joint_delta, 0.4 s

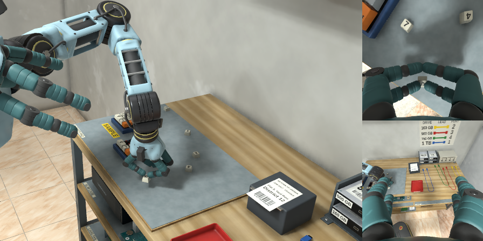R joints 77 36 -29 122 84 -84 112, 430 -33 464, 48 74 -48, 84 -55 -1, 112, tips 19 -66 131, 19 66 131, -19 66 131, -19 -66 131. L joints 18 97 -43 134 -110 78 56, 302 385 40, -4 20 -98, 98 19 0, 0, tips 19 6 108, 19 -6 108, -19 -11 109, -19 11 109. Torso joints 715. Base. Camera 805 -400 705, -41 78 -48, 87 49 5

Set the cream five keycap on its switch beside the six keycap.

L503556488514512450410500t500499500i500501500m500502499r500498499 B500500500
